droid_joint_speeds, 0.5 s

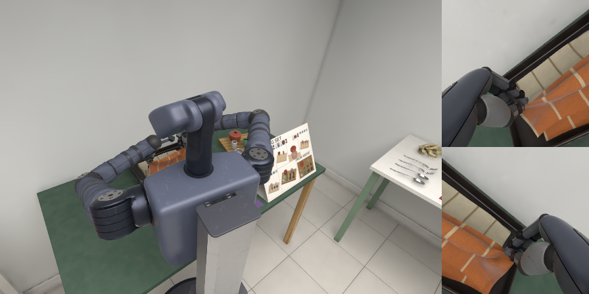R joints 89 42 -110 88 -123 40 -127, 652 -196 917, 5 1 -100, 97 22 5, 0, tips 16 49 121, 25 49 124, 5 52 125, -10 43 56, -22 42 51. L joints 64 14 -75 86 26 -86 76, 609 7 911, 3 1 -100, -99 -15 -3, 0, tips 20 -47 122, 29 -53 126, 5 -44 120, -10 -43 56, -22 -41 51. Torso joints 722. Base. Camera -404 223 1760, 68 -43 -59, -49 -87 7

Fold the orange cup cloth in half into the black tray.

[-0.15, -0.22, 0.00, -0.40, 0.08, -0.15, -0.11, 1.00, 0.000, 0.000, 0.000, 0.000, 0.000, 0.000, 0.000, 0.000, 0.000, 0.000, 0.000, 0.000, 0.000, 0.000, 0.000, -0.01, -0.06, -0.05, -0.35, 0.00, 0.29, -0.08, 1.00, 0.000, 0.000, 0.000, 0.000, 0.000, 0.000, 0.000, 0.000, 0.000, 0.000, 0.000, 0.000, 0.000, 0.000, 0.000, -0.002, 0.000, 0.000, 0.000]
